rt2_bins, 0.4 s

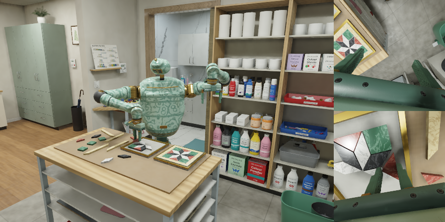R 392 -215 942, 0 0 -100, -66 -75 0, 32. L 482 286 1218, 0 0 -100, 0 100 0, 110. Base. Camera 1949 -209 1555, -96 13 -26, 13 99 0

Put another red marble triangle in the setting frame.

0 128 128 117 128 128 128 203 128 128 128 128 128 128 0 128 128 128
